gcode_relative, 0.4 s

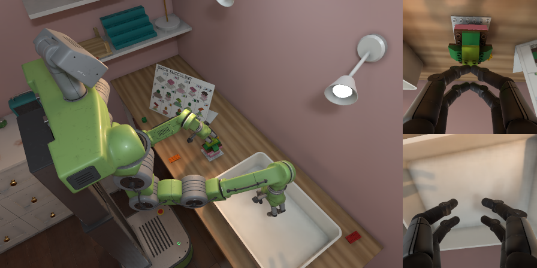R 481 -431 196, 0 0 -100, 14 99 0, 41, tips 18 -28 147, 18 29 147, -18 28 146, -18 -28 146. L 523 36 143, 53 -1 -84, 2 100 0, 0, tips 18 7 145, 18 -5 145, -18 -6 145, -18 7 145. Base. Camera 45 -675 1195, 32 55 -77, 84 -55 -4

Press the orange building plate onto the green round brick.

T1 G91 G1 X0.0 Y0.0 Z0.0 A0.0 B0.0 C0.0 S49.5
T1 M100 (thumb) 0.0 -7.0 2.0
T1 M100 (index) 0.0 6.0 2.0
T1 M100 (middle) 0.0 7.0 2.0
T1 M100 (ring) 0.0 -7.0 2.0
T2 G91 G1 X0.0 Y0.0 Z0.0 A0.0 B0.0 C0.0 S4.4
